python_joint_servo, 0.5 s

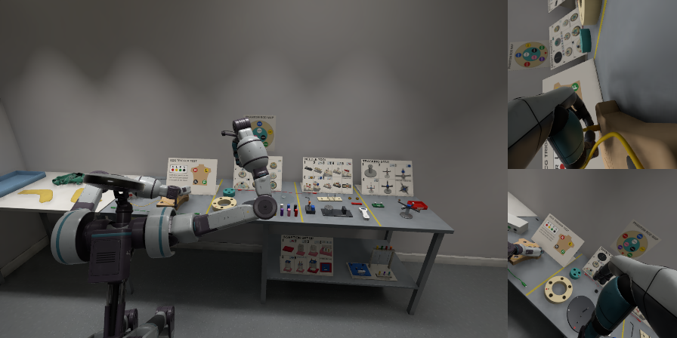R joints 56 100 34 101 103 -104 17, 471 -565 463, 0 0 -100, 100 0 0, 119, tips 21 -13 152, 30 130 154, 6 130 155. L joints 135 14 -107 105 21 -73 32, 833 -141 64, 78 42 -47, -50 86 -7, 0, tips 22 -45 132, 27 -70 135, 9 -56 79. Torso joints 287. Base. Camera -897 -499 949, 92 -11 -38, -12 -99 1
right.servo_j([0.974, 1.748, 0.586, 1.764, 1.800, -1.809, 0.299])
right.gripper.move(0.119)
right.move_thumb(0.021, -0.013, 0.152)
right.move_index(0.030, 0.130, 0.154)
right.move_middle(0.006, 0.130, 0.155)
left.servo_j([2.357, 0.251, -1.861, 1.833, 0.371, -1.271, 0.561])
left.gripper.move(0.000)
left.move_thumb(0.022, -0.045, 0.132)
left.move_index(0.027, -0.070, 0.135)
left.move_middle(0.009, -0.056, 0.079)
torso.move(0.287)
base.move(0.000, 0.000, 0.000)

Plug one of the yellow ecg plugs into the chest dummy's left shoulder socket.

right.servo_j([0.973, 1.750, 0.586, 1.763, 1.801, -1.807, 0.298])
left.servo_j([2.356, 0.252, -1.862, 1.835, 0.372, -1.272, 0.556])
left.move_thumb(0.026, -0.058, 0.126)
left.move_index(0.030, -0.056, 0.127)
left.move_middle(0.009, -0.055, 0.079)
